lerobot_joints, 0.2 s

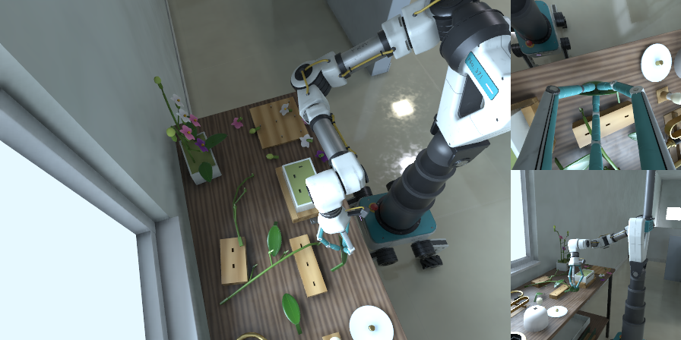R joints 62 10 -83 109 73 -83 45, 373 200 69, -20 28 -94, 66 75 8, 9, tips 0 -9 199, 9 4 198, -13 8 200. Torso joints 403. Base. Camera 575 429 1079, 1 -48 -88, -98 18 -10
{"j1.pos": 61.9, "j2.pos": 10.4, "j3.pos": -83.4, "j4.pos": 109.0, "j5.pos": 73.2, "j6.pos": -82.7, "j7.pos": 45.5, "grip.pos": 5, "thumb_x.pos": 0.0, "thumb_y.pos": -8.7, "thumb_z.pos": 198.7, "index_x.pos": 8.6, "index_y.pos": 4.3, "index_z.pos": 198.4, "middle_x.pos": -13.0, "middle_y.pos": 7.8, "middle_z.pos": 199.6, "t1.pos": 402.9, "forward.pos": 0.0, "left.pos": 0.0, "turn_left.pos": 0.0}

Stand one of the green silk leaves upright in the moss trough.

{"j1.pos": 61.4, "j2.pos": 12.2, "j3.pos": -81.9, "j4.pos": 110.7, "j5.pos": 74.0, "j6.pos": -82.6, "j7.pos": 48.4, "grip.pos": 0, "thumb_x.pos": 0.0, "thumb_y.pos": -7.3, "thumb_z.pos": 198.4, "index_x.pos": 7.0, "index_y.pos": 4.4, "index_z.pos": 197.5, "middle_x.pos": -8.9, "middle_y.pos": 5.3, "middle_z.pos": 198.1, "t1.pos": 402.9, "forward.pos": -0.1, "left.pos": -0.1, "turn_left.pos": 0.0}
